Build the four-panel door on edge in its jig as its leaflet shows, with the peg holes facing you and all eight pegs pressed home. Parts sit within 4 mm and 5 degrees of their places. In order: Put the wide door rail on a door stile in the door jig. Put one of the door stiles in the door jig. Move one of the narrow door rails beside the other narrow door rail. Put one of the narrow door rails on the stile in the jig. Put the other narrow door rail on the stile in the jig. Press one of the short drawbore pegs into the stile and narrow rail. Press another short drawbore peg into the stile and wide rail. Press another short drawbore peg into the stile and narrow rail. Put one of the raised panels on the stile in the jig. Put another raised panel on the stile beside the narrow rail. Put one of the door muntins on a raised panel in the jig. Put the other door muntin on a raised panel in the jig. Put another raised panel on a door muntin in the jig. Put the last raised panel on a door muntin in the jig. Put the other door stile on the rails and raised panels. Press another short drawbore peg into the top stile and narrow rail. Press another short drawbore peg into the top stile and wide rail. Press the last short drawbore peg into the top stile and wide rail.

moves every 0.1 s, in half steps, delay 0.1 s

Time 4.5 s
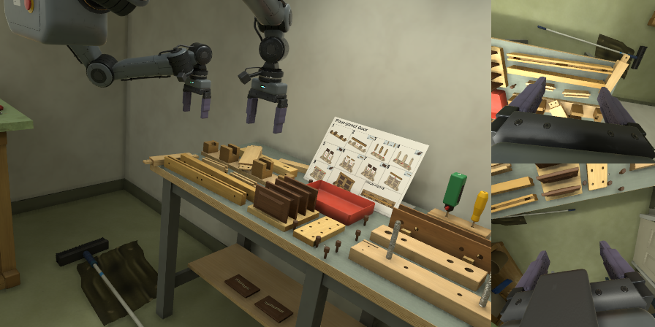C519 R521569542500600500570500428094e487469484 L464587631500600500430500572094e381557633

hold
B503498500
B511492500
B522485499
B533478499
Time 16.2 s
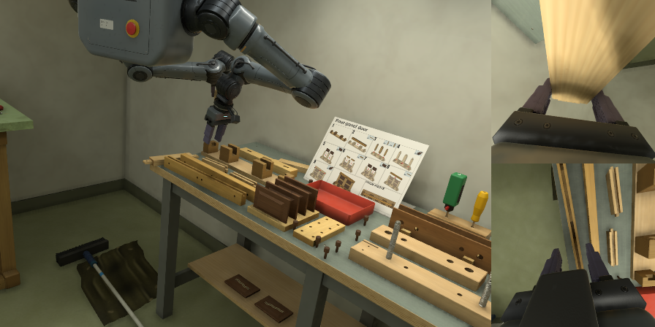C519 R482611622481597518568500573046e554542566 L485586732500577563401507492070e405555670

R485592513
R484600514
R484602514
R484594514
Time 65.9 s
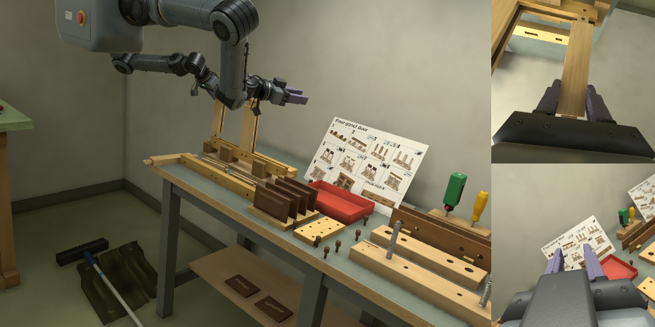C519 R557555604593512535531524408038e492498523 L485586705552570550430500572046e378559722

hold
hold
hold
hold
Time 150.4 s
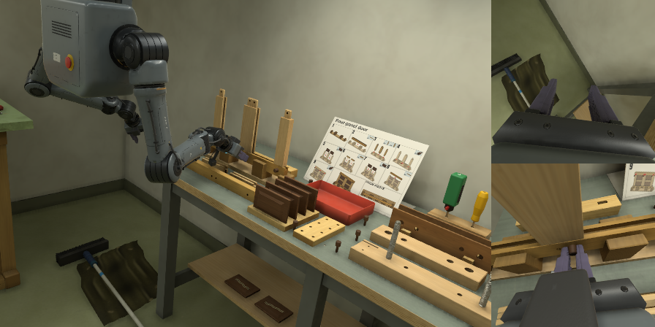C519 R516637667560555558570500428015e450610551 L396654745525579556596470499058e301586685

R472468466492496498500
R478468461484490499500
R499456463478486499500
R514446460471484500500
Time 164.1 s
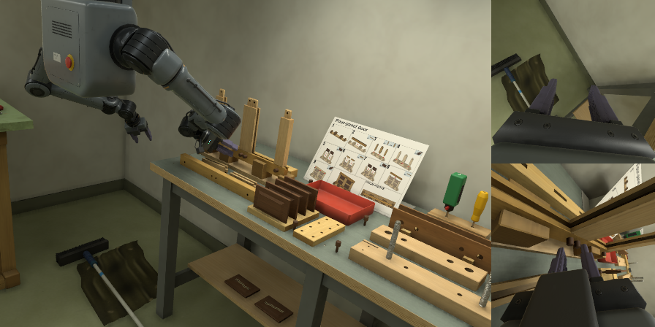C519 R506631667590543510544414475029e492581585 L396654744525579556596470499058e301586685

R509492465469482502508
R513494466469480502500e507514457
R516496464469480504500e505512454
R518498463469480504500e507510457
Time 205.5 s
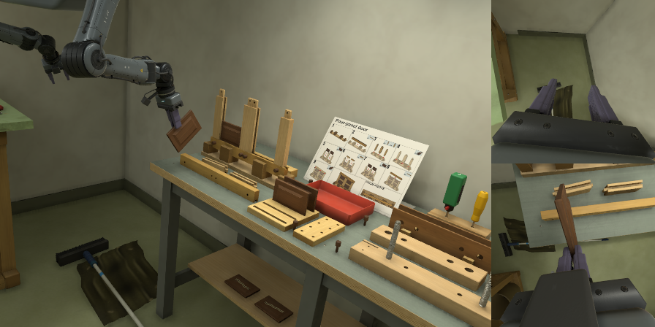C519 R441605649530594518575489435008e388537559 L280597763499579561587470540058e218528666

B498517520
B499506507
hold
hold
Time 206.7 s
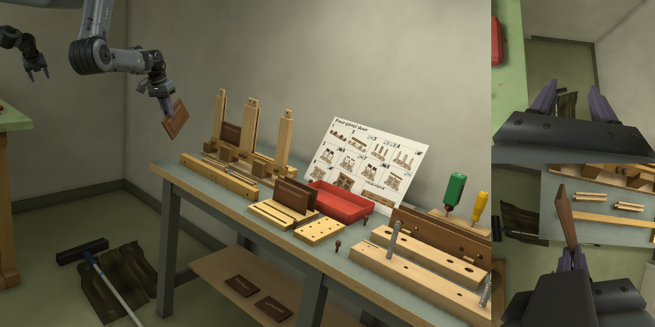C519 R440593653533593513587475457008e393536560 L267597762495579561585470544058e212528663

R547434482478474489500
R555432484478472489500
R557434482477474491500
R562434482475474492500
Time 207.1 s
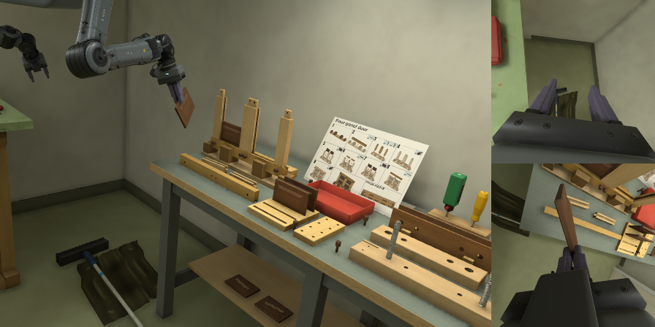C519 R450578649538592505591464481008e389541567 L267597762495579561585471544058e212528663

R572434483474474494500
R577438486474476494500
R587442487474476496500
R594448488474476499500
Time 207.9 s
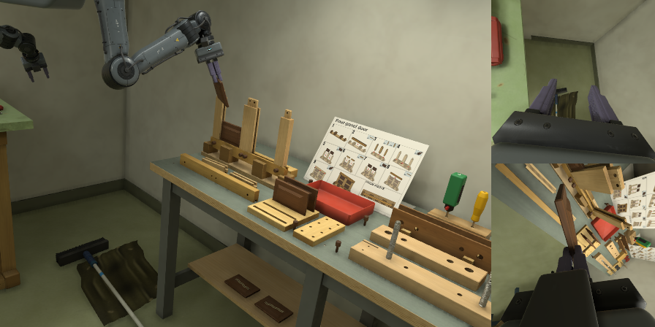C519 R488555643540590485589465531008e413549597 L267597762495579561585470544058e212528663

R604480504483478511500
R604480507484478513500
R602482510487478515500
R601480514490478515500
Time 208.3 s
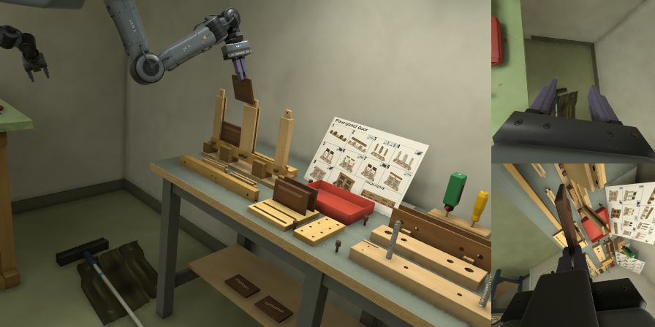C519 R511551644534592479585480549008e431544610 L267597762495579561585470544058e212528663

R597478522494478516500
R592478528496478517500
R576488531499482517500
R558502528500484513500
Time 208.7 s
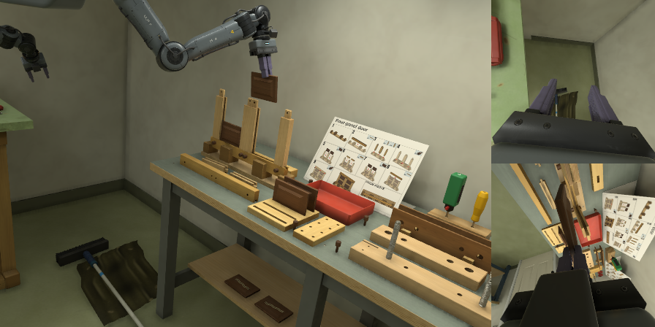C519 R532547648524595480577494563008e448531623 L267597762495579561585470544058e212528663

R534518518501488508500
R518524510502492507500
R506516505502494504500
hold
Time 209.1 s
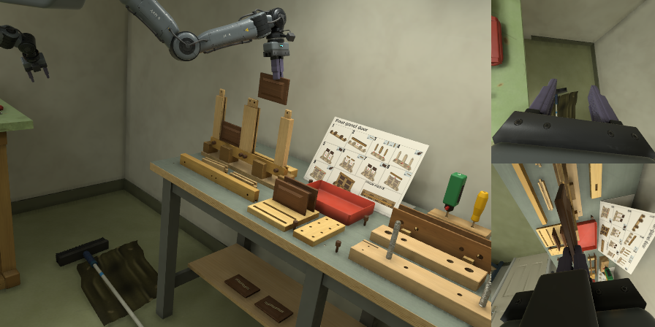C519 R538551652518597482572500570008e451527626 L267597762495579561585470544058e212528663

hold
hold
R500502500
R502508501
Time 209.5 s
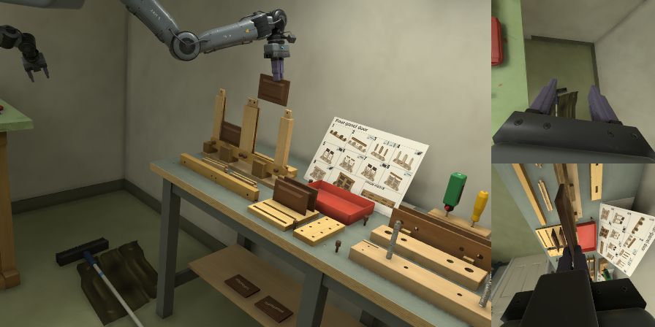C519 R538551652518597482571499570008e451527626 L267597762495579561585470545058e212528663

R503510500497500500500
R501510498
R500510500
R499512502
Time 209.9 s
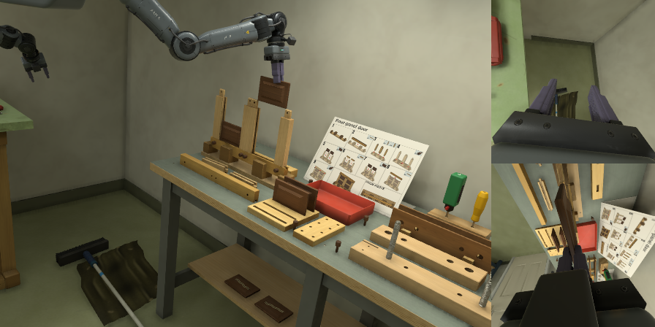C519 R539554652518596481571500570008e451527625 L267597762495579561585470545058e212528663

R500510500
R500510500
R500510500
R500510500
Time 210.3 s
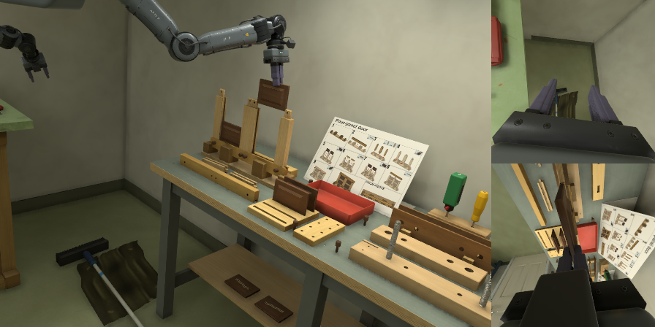C519 R538556652518596481571500570008e451528625 L267597762495579561585470545058e212528663

R502510501
R500510500
R500508500
R500508500
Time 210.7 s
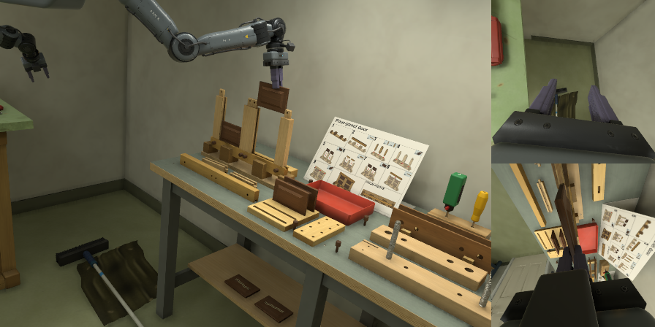C519 R539559652518596481571500570008e450528624 L267597762495579561585471545058e212528663

R500510500
R500510500
R500510500
R500510500
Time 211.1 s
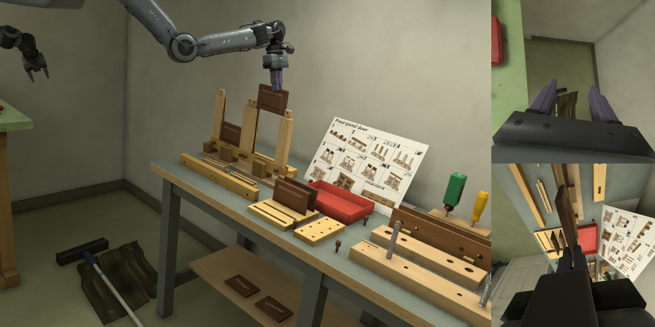C519 R539561652518596481571500570008e450529624 L267597762495579561585470545058e212528663

R500512500
R500512500
R500510500
R500508500
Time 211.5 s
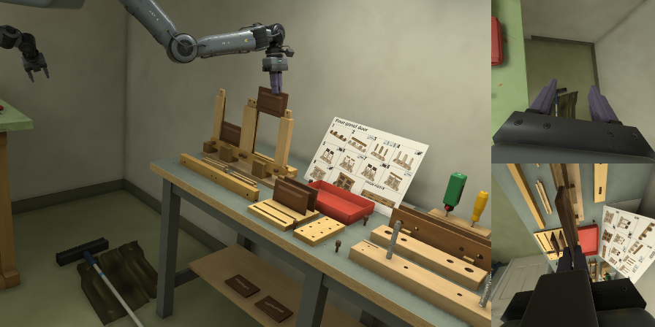C519 R539564652518596481571500570008e449529624 L267597762495579561585470545058e212528663

hold
hold
hold
R502528501
R502558501
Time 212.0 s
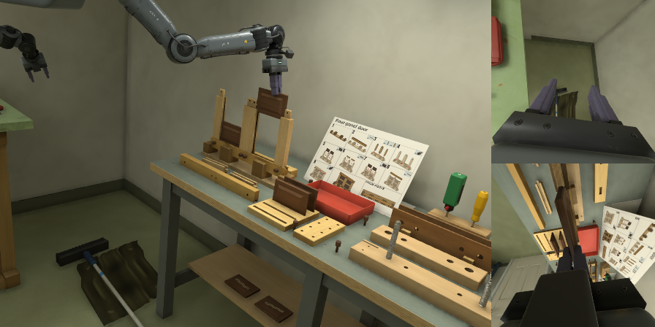C519 R539565652518596481571500570008e449529623 L267597762495579561585470545058e212528663

R497570500
R500568500
R500570500
R500570500
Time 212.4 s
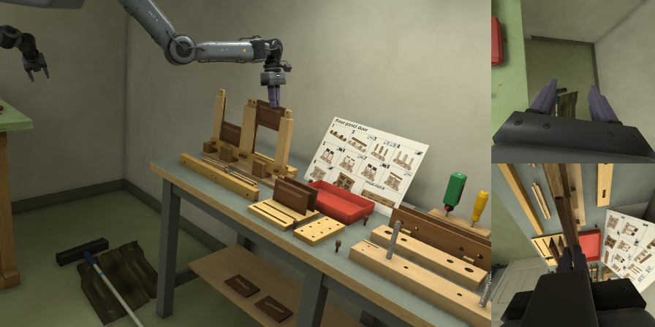C519 R539581652518596481572501570008e448531622 L267597762495579561585470545058e212528663

R500568500
R500568500
R500568500
R500564500
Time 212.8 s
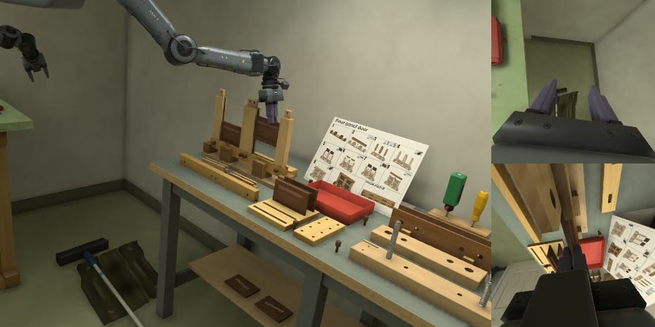C519 R539597652518596481572501570008e449530623 L267597762495579561585470545058e212528663

R502550501
R502536501
R502526501
R500522500
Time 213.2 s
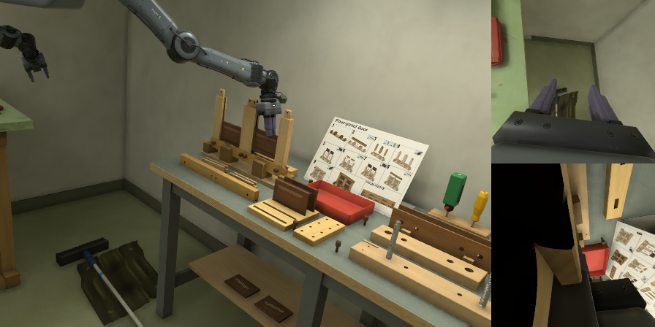C519 R539607652518596481572501570008e451527626 L267597762495579561585470544058e212528663

R499520502
R500516500
R500508500
R500504500
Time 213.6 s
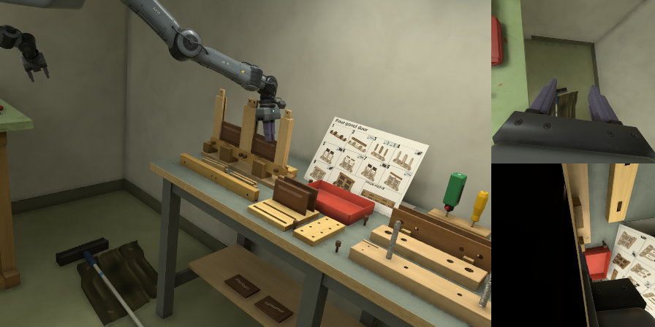C519 R539611652518596481571500570008e452526627 L267597762495579561585470544058e212528663

hold
hold
R500502500500500500514
R500498500500500500513
R500478500
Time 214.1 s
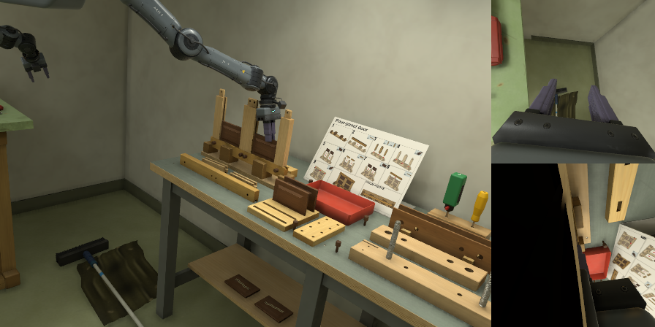C519 R539611652518596481571501570008e452525627 L267597762495579561585470545058e212528663

R500456500
R491442495
R477434491500498500525
R453432481
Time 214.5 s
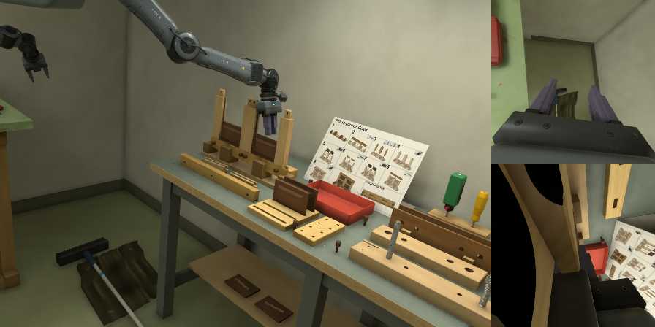C519 R537601651518596481571500570021e447532621 L267597762495579561585470545058e212528663

R431434476502496501500
R413446482
R403462494499498502500
R397478510499498502500e423542482
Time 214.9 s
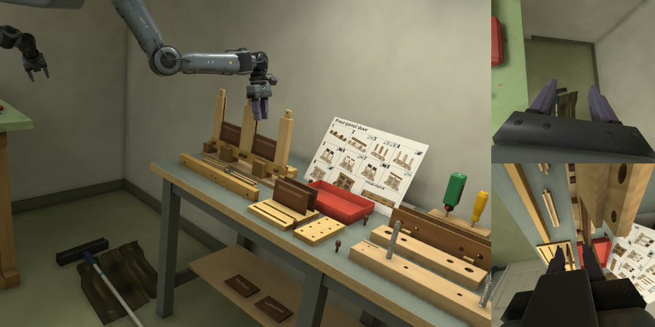C519 R521587648519597482570499572046e430544615 L267597762495579561585471545058e212528663

R398492521499496502500
R405520532
R417548537499496502500
R432570540
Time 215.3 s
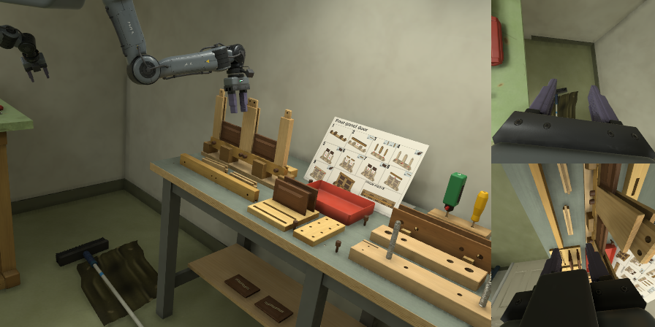C519 R500588653520596482568500574046e416550610 L267597762495579561585471545058e212528663

R450584541502498501500
R464592540502496501500
R471596538
R476598537500496500500
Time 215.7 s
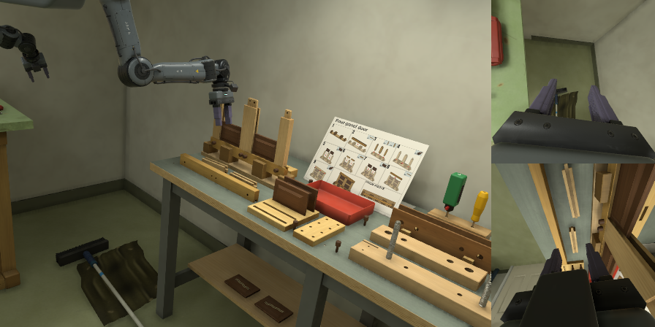C519 R490607662519597482566500575046e415550608 L267597762495579561585471545058e212528663

R482596537
R487582531503496500500
R491564523
R494536513
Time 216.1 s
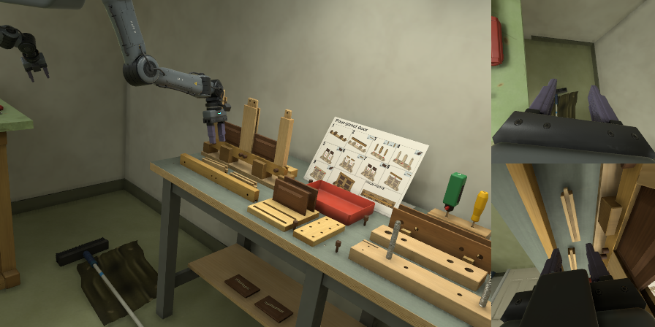C519 R486627669520597483564500577046e419549612 L267597762495579561585470545058e212528663

hold
R502500501
hold
R500504500
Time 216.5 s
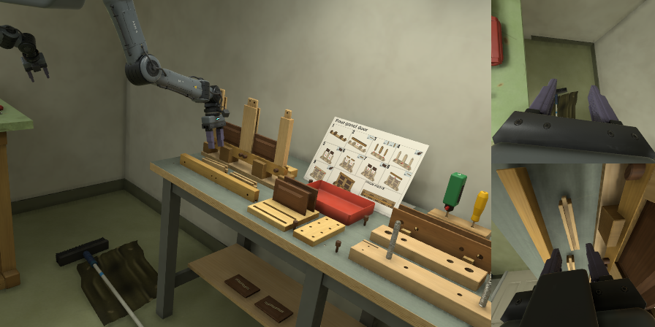C519 R486630670520597484564500577046e420549613 L267597762495579561585470544058e212528663

R505526494
R511550491
R512562489499500502500
R513560490
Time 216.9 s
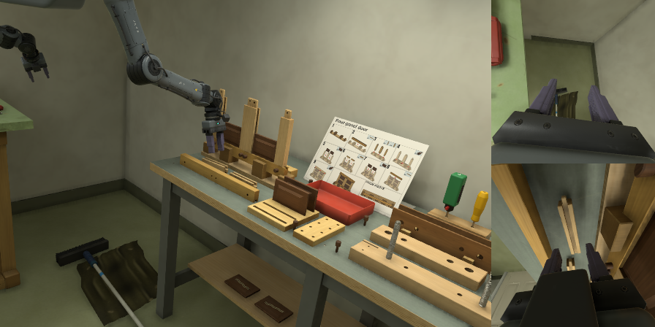C519 R487637669520597483564500577046e423548616 L267597762495579561585470545058e212528663

R511550491
R509540492
R507530495
R504522498
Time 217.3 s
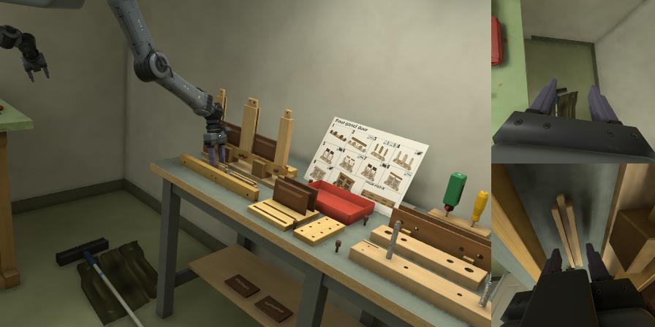C519 R490648667519597483564501577046e426546622 L267597762495579561585470545058e212528663

R501512498
hold
hold
R498500499500500500460
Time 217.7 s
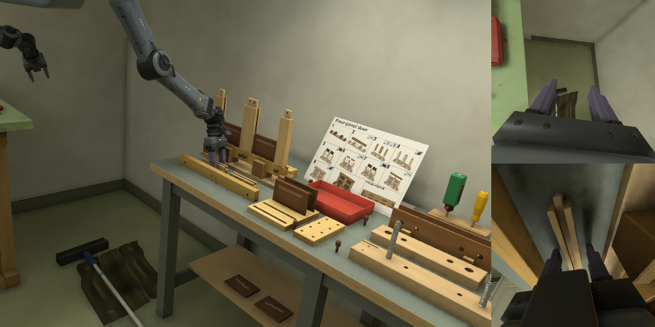C519 R490650666519597483564501577046e427545623 L267597762495579561585470544058e212528663

R498500499500500500460
R500500500500500500460
hold
R500500500500500500462
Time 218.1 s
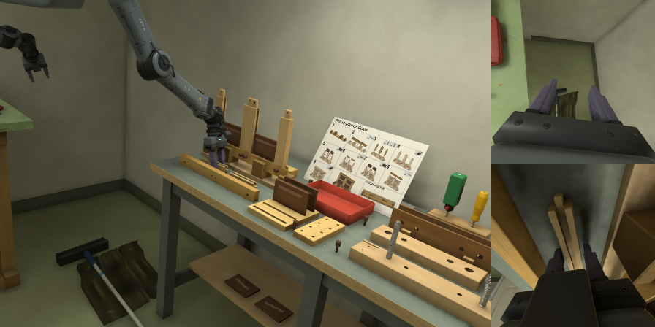C519 R490650666519597483564501577026e427545623 L267597762495579561585470545058e212528663

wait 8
R498502499
hold
hold
R498494499
R498482499e488508487
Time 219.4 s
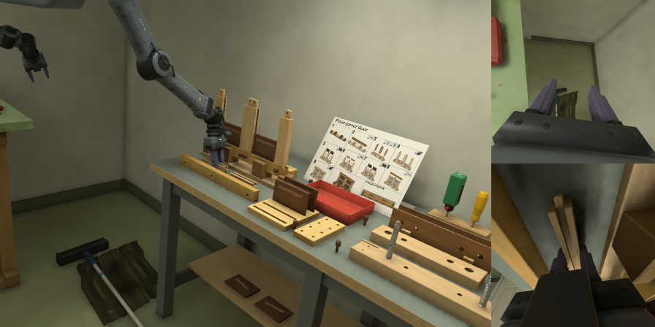C519 R490650666520597483564500577025e426546622 L267597762495579561585470544058e212528663

R497456500
R494430500500502500500
R492412494500504500500
R488400492500504500500
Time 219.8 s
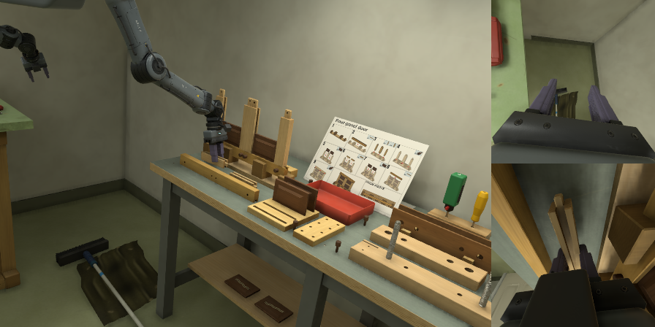C519 R489638666519597483564500576025e421549613 L267597762495579561585470545058e212528663

R485394493500504500500
R488394495499504502500
R495394503499504502500
R504394514500504500500
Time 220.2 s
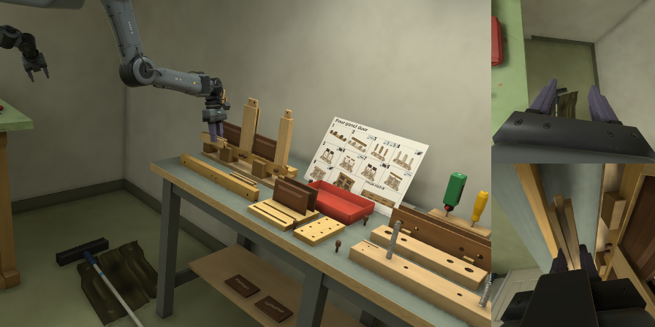C519 R486615665519597483566500575025e414551609 L267597762495579561585470545058e212528663

R516396524500504500500
R524402533499504502500
R533406541498504499500
R538410548498504499500
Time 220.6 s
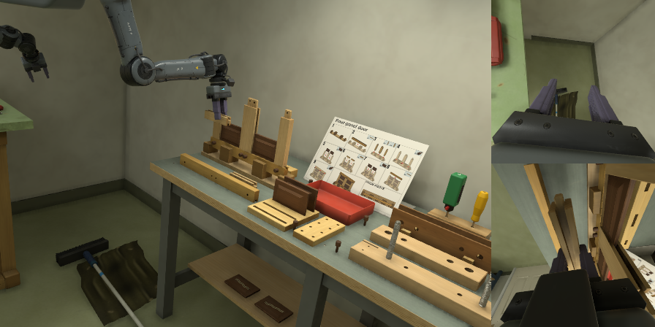C519 R489593670518597482569500573025e418549617 L267597762495579561585470544058e212528663

R542416549500504500500
R544422550
R539436544500502500500
R531454537500504500500
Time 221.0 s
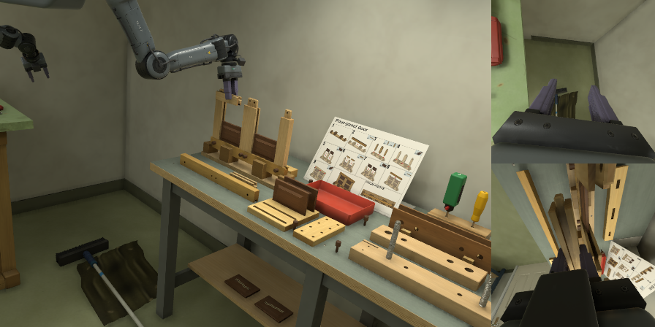C519 R499575681518597482570500571025e429543630 L267597762495579561585470544058e212528663

R524480528
R519498521
R509504511
hold
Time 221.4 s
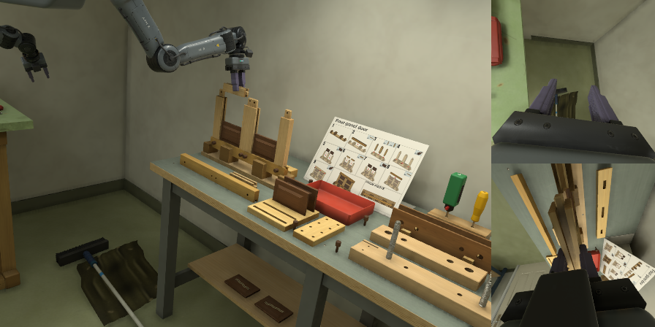C519 R504571687518597481571501570025e433540634 L267597762495579561585470544058e212528663

hold
R500502500
R500506500
R502508501
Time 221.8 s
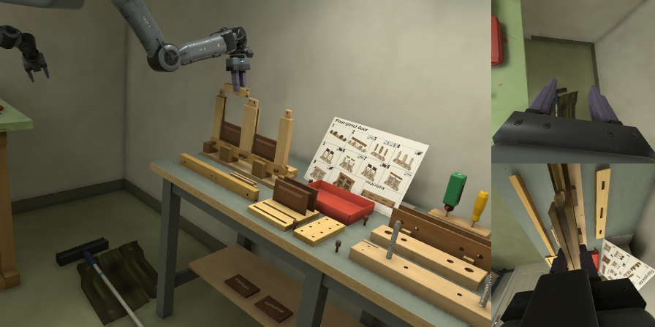C519 R504572687518597482571500570025e433540634 L267597762495579561585470545058e212528663

R502510501
R502510501
R500512500
R500512500
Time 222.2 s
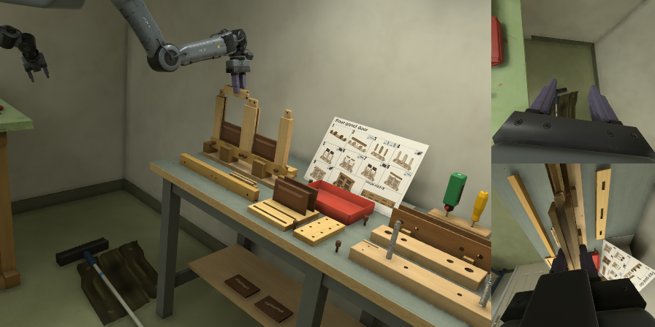C519 R504574687518597482571500570025e433540634 L267597762495579561585470545058e212528663

R500510500
R500510500
R500510500
R500510500
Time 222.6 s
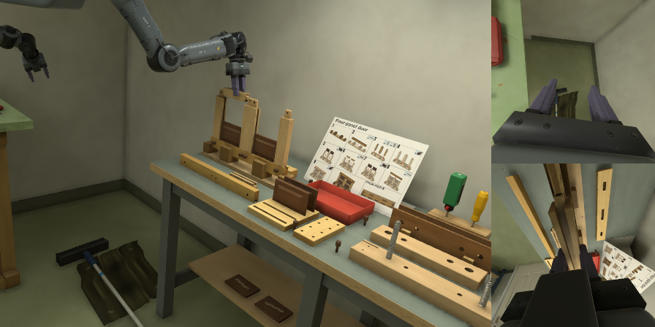C519 R504577687518597481571500570025e433540633 L267597762495579561585470545058e212528663

R500510500
R500510500
R500510500
R500512500
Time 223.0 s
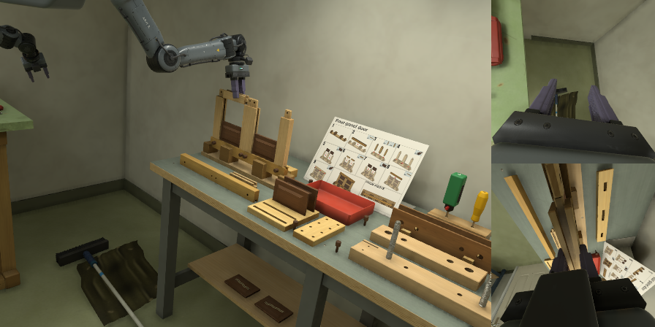C519 R504579687518597481571500570025e433540633 L267597762495579561585470545058e212528663

R500512500
R500510500
R500510500
R500510500
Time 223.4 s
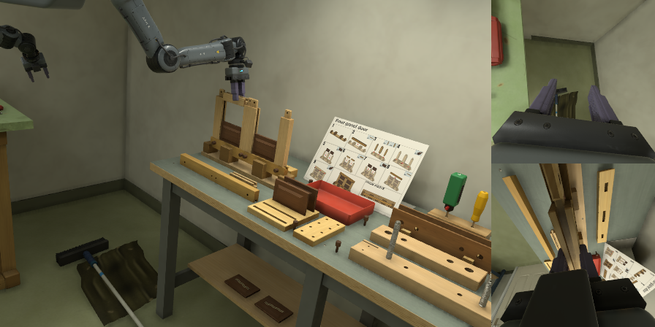C519 R504582687518597482571500570025e433540633 L267597762495579561585470545058e212528663

R500512500
R500512500
R500510500
hold
